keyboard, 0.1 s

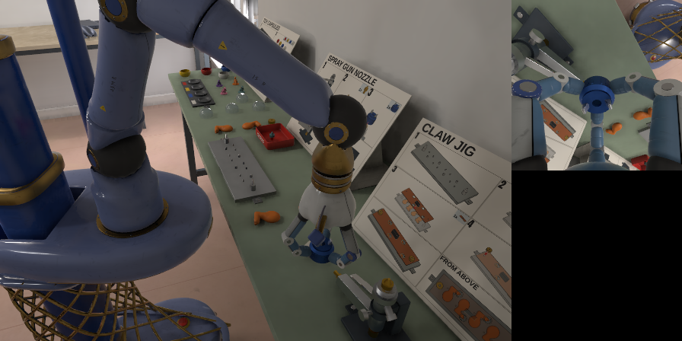R 111 467 444, 0 100 0, -64 0 76, 35, tips 0 -26 132, 23 12 132, -21 13 132. Base. Camera 605, 0 55 83, 100 1 0

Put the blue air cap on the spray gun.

> d16 r12 s12 x15
